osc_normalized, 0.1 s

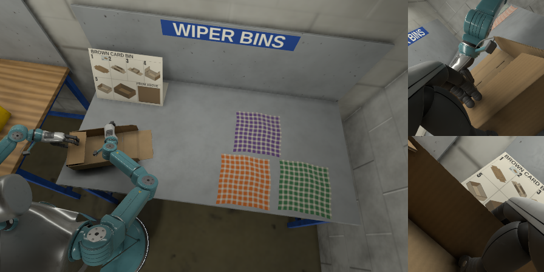R 613 44 844, 43 20 -88, 80 36 47, 20, tips 16 30 123, 21 63 126, 4 66 125. L 461 193 902, 11 -30 -95, -35 88 -32, 49, tips 15 -14 124, 21 -79 126, 4 -77 125. Base. Camera 140 -542 1978, 44 5 -90, 21 -98 5

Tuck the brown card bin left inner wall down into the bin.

[0.000, 0.000, 0.000, 0.000, 0.000, 0.000, 0.49, 0.000, 0.000, 0.000, 0.000, 0.000, 0.000, 0.000, 0.000, 0.000, 0.005, -0.005, -0.009, 0.059, 0.020, 0.001, 0.00, 0.001, -0.006, 0.000, 0.000, 0.000, 0.000, 0.000, 0.000, 0.000, 0.000, 0.000, 0.000]
